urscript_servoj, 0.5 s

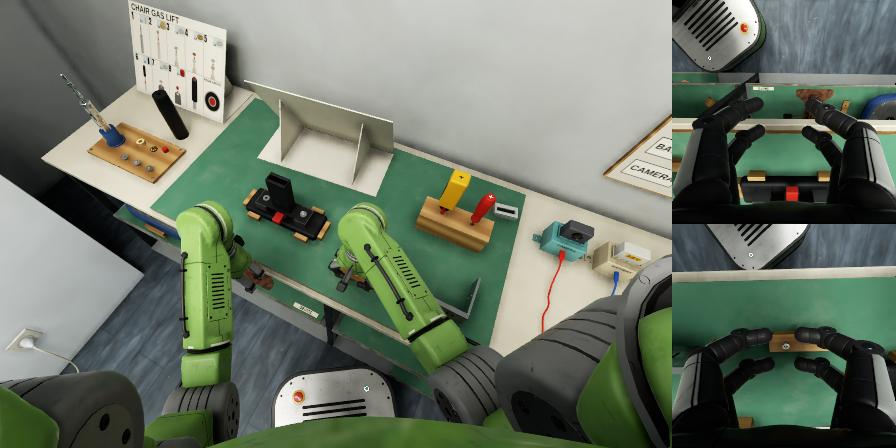R joints -20 -46 85 51 35 -109 -2, 378 -87 57, 0 0 -100, 54 84 0, 21, tips 18 -19 131, 18 19 131, -18 19 131, -18 -19 131. L joints 0 -15 26 101 123 144 -1, 402 197 74, 0 0 -100, 55 83 0, 46, tips 18 31 147, 18 -31 147, -18 -31 147, -18 31 146. Torso joints 744. Base. Camera 98 -7 814, 50 -5 -86, -10 -99 0
servoj([-0.3563, -0.8037, 1.4872, 0.8837, 0.6142, -1.9094, -0.0282]) # right
rq_move(212) # right
set_thumb([0.018, -0.019, 0.131]) # right
set_index([0.018, 0.019, 0.131]) # right
set_middle([-0.018, 0.019, 0.131]) # right
set_ring([-0.018, -0.019, 0.131]) # right
servoj([-0.0010, -0.2644, 0.4487, 1.7570, 2.1464, 2.5143, -0.0089]) # left
rq_move(163) # left
set_thumb([0.018, 0.031, 0.147]) # left
set_index([0.018, -0.031, 0.147]) # left
set_middle([-0.018, -0.031, 0.147]) # left
set_ring([-0.018, 0.031, 0.146]) # left
set_torso([0.744])
set_base([0.000, 0.000, 0.0000])

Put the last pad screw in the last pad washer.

servoj([-0.3547, -0.7526, 1.3972, 0.8576, 0.5688, -1.8076, -0.0791]) # right
rq_move(213) # right
set_thumb([0.018, -0.018, 0.131]) # right
set_index([0.018, 0.018, 0.131]) # right
set_middle([-0.018, 0.019, 0.130]) # right
servoj([-0.0009, -0.2653, 0.4489, 1.7581, 2.1464, 2.5144, -0.0090]) # left
rq_move(162) # left
set_index([0.018, -0.032, 0.147]) # left
set_base([0.000, 0.000, -0.0002])
